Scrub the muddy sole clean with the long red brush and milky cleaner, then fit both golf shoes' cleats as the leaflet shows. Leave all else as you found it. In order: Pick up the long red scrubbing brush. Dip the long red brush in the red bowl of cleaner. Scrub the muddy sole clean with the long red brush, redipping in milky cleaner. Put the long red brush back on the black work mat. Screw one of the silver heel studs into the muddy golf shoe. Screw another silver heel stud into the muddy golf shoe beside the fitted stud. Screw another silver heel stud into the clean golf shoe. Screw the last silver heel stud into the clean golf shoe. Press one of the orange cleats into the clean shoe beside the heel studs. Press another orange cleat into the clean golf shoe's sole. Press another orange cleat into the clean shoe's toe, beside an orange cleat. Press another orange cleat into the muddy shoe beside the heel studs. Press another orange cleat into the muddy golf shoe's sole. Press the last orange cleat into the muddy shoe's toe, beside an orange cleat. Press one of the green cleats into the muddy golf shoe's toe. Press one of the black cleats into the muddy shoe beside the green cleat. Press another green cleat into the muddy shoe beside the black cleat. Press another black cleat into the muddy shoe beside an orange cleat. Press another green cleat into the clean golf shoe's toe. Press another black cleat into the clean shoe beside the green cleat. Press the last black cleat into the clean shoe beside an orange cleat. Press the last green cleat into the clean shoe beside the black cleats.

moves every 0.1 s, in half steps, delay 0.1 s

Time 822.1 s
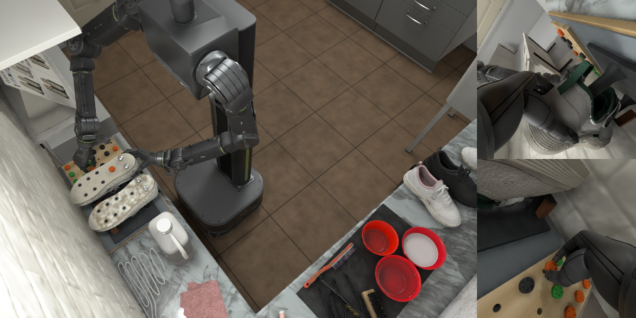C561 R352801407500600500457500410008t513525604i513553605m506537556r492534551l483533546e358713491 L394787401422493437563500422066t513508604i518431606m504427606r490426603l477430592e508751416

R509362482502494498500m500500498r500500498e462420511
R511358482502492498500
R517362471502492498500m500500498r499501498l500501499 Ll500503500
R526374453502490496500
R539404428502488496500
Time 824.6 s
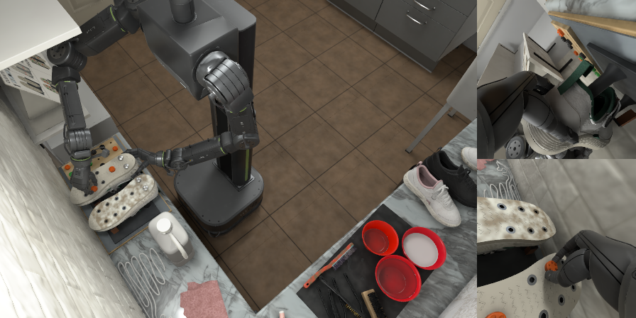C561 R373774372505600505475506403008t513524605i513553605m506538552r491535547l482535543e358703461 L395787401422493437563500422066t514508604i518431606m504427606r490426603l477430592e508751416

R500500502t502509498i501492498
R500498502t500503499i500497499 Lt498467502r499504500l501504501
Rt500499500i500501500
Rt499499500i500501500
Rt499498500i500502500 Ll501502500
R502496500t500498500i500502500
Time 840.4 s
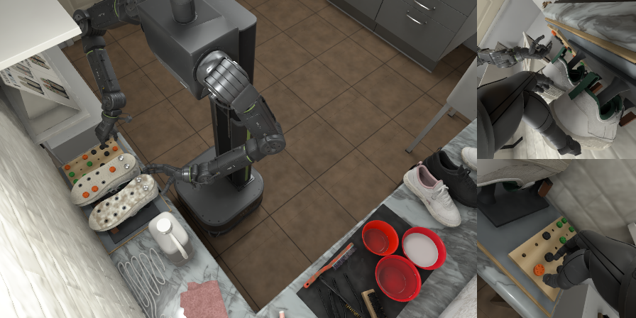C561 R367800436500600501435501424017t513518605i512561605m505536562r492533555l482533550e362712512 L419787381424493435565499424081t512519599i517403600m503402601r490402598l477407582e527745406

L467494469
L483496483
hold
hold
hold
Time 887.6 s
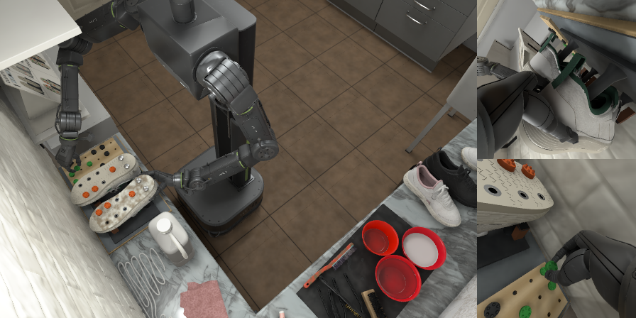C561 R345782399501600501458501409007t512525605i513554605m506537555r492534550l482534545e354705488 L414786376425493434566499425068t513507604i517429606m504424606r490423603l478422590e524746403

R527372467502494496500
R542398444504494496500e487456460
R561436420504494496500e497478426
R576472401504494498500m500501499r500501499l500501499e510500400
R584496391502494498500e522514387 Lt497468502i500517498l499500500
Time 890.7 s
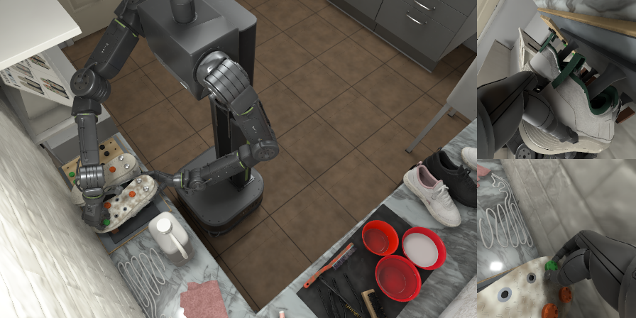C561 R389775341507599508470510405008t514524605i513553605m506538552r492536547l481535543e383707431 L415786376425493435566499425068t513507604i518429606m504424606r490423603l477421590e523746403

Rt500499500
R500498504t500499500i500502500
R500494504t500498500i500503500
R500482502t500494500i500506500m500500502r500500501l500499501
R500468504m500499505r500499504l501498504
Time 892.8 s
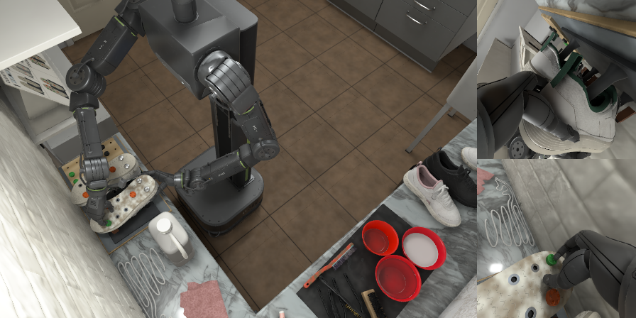C561 R391773346506600506470507405018t513518605i513561605m505536562r492534555l482533550e377707436 L415786376425493434566500425068t515506604i517428606m503424606r489423603l478422590e523746403

R472464545504502500500
R455460582502504502500e425476571
R442466614498506502500e410476601 Ll500503501
R437476628498506504500 Lr500505501l500501500
R435482633498508502500
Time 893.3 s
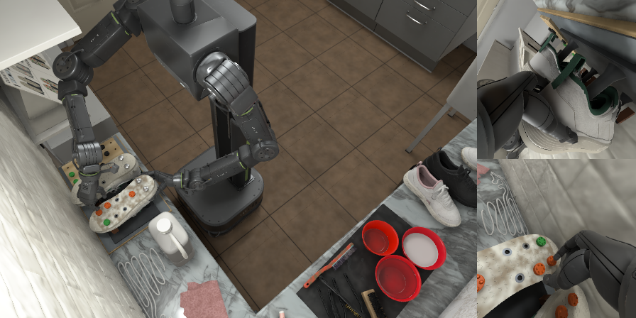C561 R382767362505600505467507406018t513518605i512561606m505536562r492534555l482533550e363703451 L414786376425493435566499425067t512507604i517429606m504424606r490423603l477422591e524746403

R437484632498506502500
R437484632498506502500
R437486630498506502500e459476632 Li500517498m500513498r499503500l500502501
R437486630498506502500
R437492628498508502500
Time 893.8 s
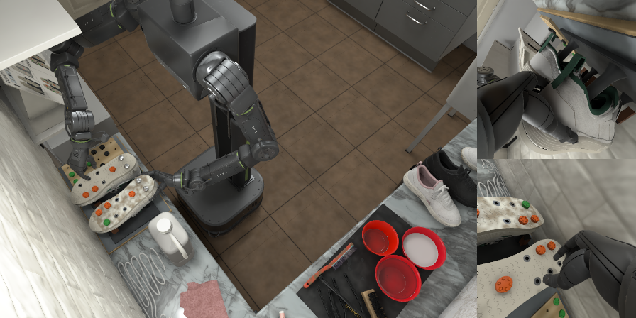C561 R368764389503600503462504407018t513518605i512561606m505536562r492534555l482533550e353700479 L414786376425493435566499425067t512507604i517429606m504424606r489422603l477422591e524746403

R445520622498506504500
R454554610498506504500
R469592583498506502500
R484618559e521544531
R494634542500504502500e524556509
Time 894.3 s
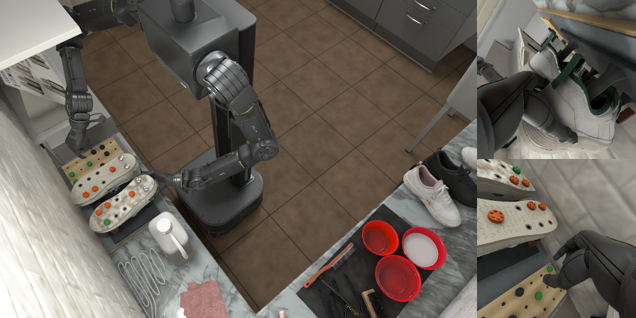C561 R359776409502600501458501409018t513518605i512561606m505536562r492534555l482533550e354703498 L414786377425494434566499425067t512507604i517429606m504424606r489422603l477422591e523746403

R497634534498504502500e528562499
R499618530
R501594524498502502500
R503558514
R502528508
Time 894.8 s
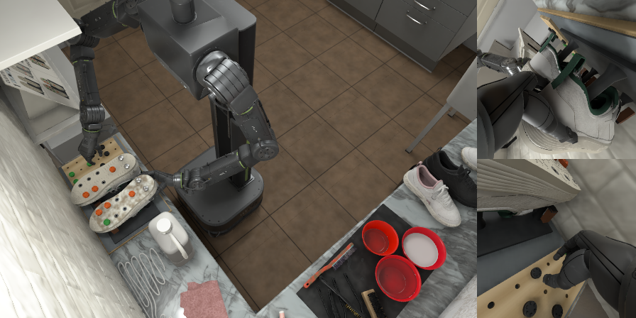C561 R358799415501600500457500410018t513518605i512561606m505536562r492534555l482533550e359714498 L414786376425494434566499425067t512507604i517429606m504424606r489422603l477422591e523746403

Lt497468502r500504500l501502501
hold
hold
R504516496
R506532492 Lr500505500l500501500
R508540492
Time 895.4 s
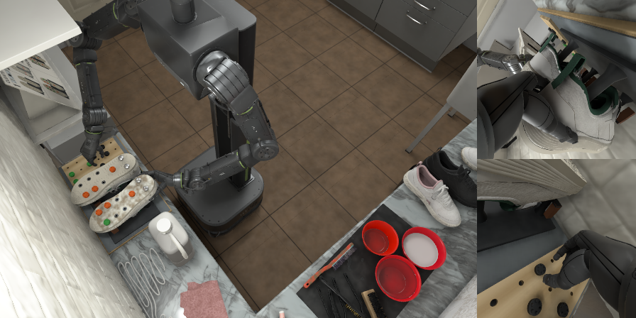C561 R359803415500600500457500410018t513518605i512561606m505536562r492534555l482533550e360716497 L414786376425494434566499425068t512507604i518429606m504424606r490422603l478423591e523746403

R506538496 Ll499504501
R504530498
R502522502
hold
hold
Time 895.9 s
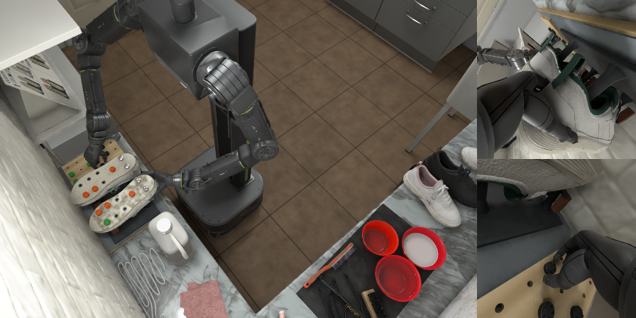C561 R359809414500600500457500410018t513518605i512561606m505536562r492534555l482533550e363720495 L414786376425494434566499425068t512507604i517429606m504424606r490422603l477424591e523746403

hold
Lt498468502l500504501
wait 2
Rt500507500i500493500
R502500500
Ri501492500
Rt500506499i501491499
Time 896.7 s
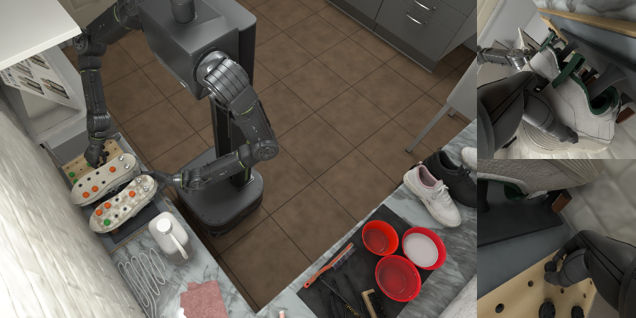C561 R359809414500600500456500410011t513523605i512556606m505536562r492534555l482533550e363720495 L415786376425494434566499425068t513507604i517429606m504424606r490423603l477425591e523746403

Rt500501499i501491499
Rt500502499i501494499
Rt500507498i501492497m500500499
Rt501513497i502489496m500500498r500500498l500500498
Rt501516496i502486495m500500497
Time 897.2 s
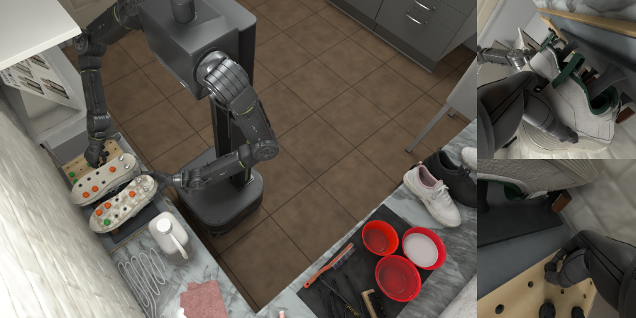C561 R359809414500600500456500410009t512523605i513552606m505537562r492534555l482533550e363720495 L415786376425494434566499425068t513507604i517429606m504424606r490423603l477425591e523746403

Rt502515496i502487496r500500497l501500498
R500494502m500500497l501501498
R500482502t502513496r500500498
R502454498m500500497r500500498l500500498
R504422492500498500500e470452509
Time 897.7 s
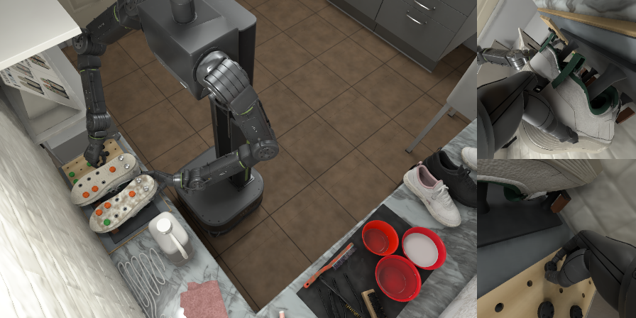C561 R359807414500600500456500410008t513524604i513553606m505537558r492534552l482534546e362719496 L414786376425494434566499425068t513507604i517429606m504424606r490423603l477425591e523746403

R503392486502494500500i502486495m500500497r500500498l500500498
R505374482502492498500
R505364480504490498500m500500498r500500498l500501498
R505360478504490496500m500500498r500500498
R511362470504488496500
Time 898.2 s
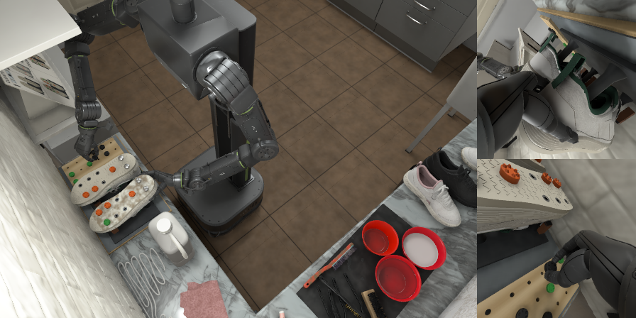C561 R360781410501600501461501408008t513524604i513552606m505537555r492534549l482534544e355704498 L414786376425494434566499425068t513507604i517429606m504424606r490423603l477425591e523746403

R520370455504488496500e473432475
R533398433502488496500i502487496m500501499r500501499l500501499e480452443
R548438406502488496500
R560476386504488496500
R567498377504488498500
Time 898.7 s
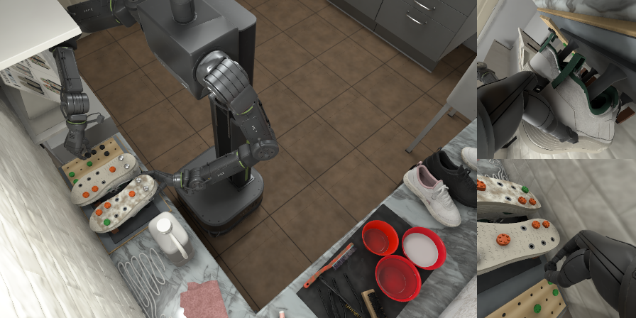C561 R367763395504600503469504405008t513524604i513552606m505538553r492535547l482535543e351696485 L414786376425494434566499425068t513507604i517429606m504424606r490423603l477425591e523746403

R569506373502488498500t500513497r499501499
R569508375502488498500e535516367
R569510375502488498500e545512368 Ll501503501
R567510375502488498500e555510372
R567510373500490498500e567510375
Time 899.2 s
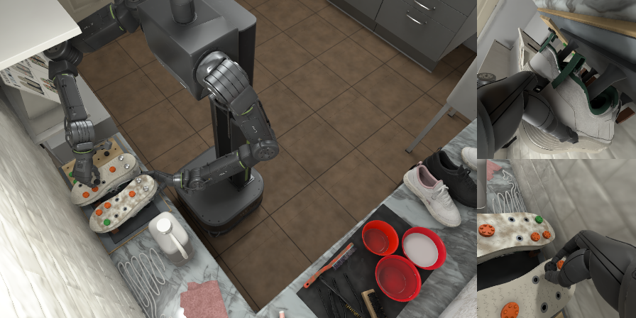C561 R381765369505600507478508403008t512524605i513552606m505538553r491536547l482536543e359700457 L415786376425494434566499425068t513507604i518429606m504424606r490422603l478424591e524746403

R567510373500490498500
R564508386500490498500
R554506404500492498500
R539504432498494500500
Rt502514496
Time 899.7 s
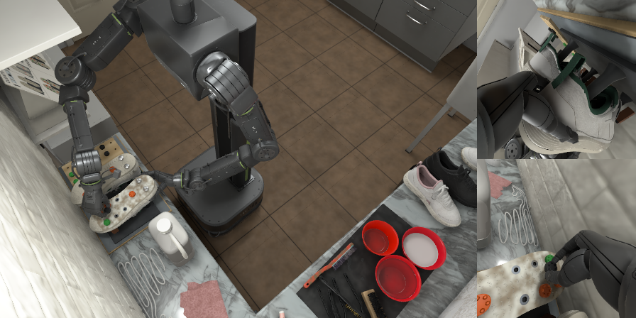C561 R393767346507599509485510402008t512524605i513552606m505538553r491536547l482536543e375702435 L415786376425494435566499425068t513507604i518429606m504424606r490422603l478424591e524746403

R508500488
R500500500
hold
hold
hold
hold
